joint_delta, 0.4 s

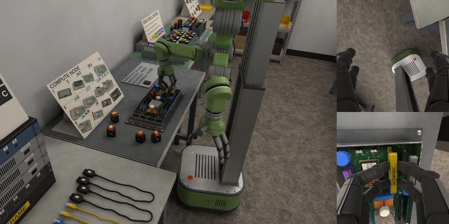R joints -32 -19 47 80 120 158 -21, 336 5 70, -19 4 -98, -96 20 19, 7, tips 18 -10 145, 18 12 145, -18 12 146, -18 -11 145. L joints 85 -15 76 55 68 -157 127, 114 607 179, 0 0 -100, 81 -58 0, 126, tips 18 74 147, 18 -74 147, -18 -74 147, -18 74 147. Torso joints 756. Base. Camera 197 1362 863, 8 -81 -58, -99 -13 4

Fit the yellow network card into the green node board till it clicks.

R502503505484498510491503t500498500i500502500m500502500r500499500 L500501500499500500500500 B500500500
